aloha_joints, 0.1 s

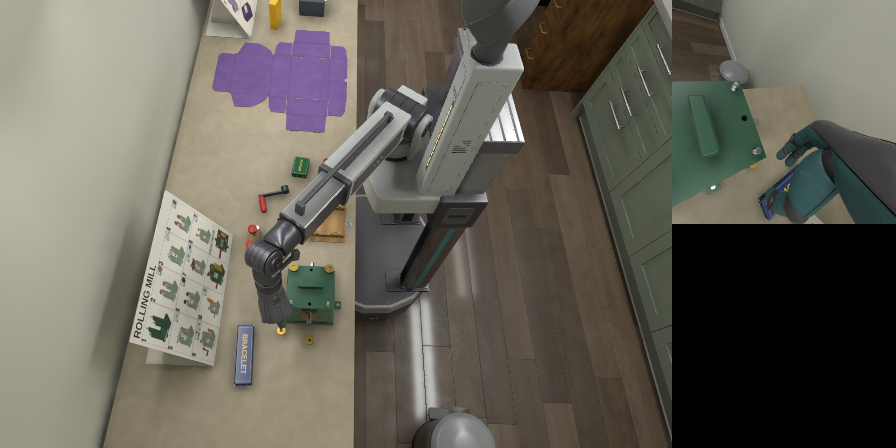R joints -53 97 151 17 -82 -66, 412 551 171, 21 -20 -96, -41 87 -28, 38, tips 15 21 122, 24 74 123, 6 74 123, -9 32 78, -18 32 70. Torso joints 704. Base. Camera 337 926 1370, -7 -47 -88, -100 3 6
[-0.920, 1.684, 0.151, 0.289, -1.435, -1.148, 0.41, 0.015, 0.021, 0.122, 0.024, 0.074, 0.123, 0.006, 0.074, 0.123, -0.009, 0.032, 0.078, -0.018, 0.032, 0.070, 0.704, 0.000, 0.000, 0.000]

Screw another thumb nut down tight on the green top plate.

[-0.925, 1.656, 0.146, 0.328, -1.402, -1.319, 0.41, 0.015, 0.021, 0.122, 0.024, 0.074, 0.123, 0.006, 0.074, 0.123, -0.008, 0.031, 0.078, -0.018, 0.032, 0.070, 0.704, 0.000, 0.000, 0.000]
